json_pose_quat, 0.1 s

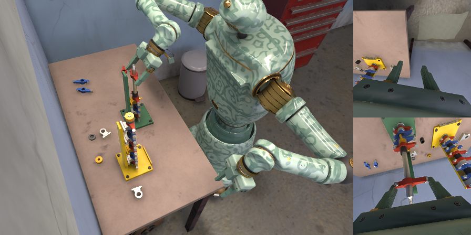R 527 -99 289, 67 1 -74, -2 100 0, 81. L 402 402 175, 41 -9 -91, 21 98 0, 48. Base. Camera 759 621 1018, -32 -51 -80, -90 44 8
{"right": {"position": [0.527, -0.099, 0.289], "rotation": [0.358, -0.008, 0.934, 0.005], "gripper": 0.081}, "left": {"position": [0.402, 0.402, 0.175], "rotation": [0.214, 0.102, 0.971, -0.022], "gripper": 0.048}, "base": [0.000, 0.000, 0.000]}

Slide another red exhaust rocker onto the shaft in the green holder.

{"right": {"position": [0.527, -0.098, 0.238], "gripper": 0.071}, "left": {"position": [0.403, 0.402, 0.175]}}
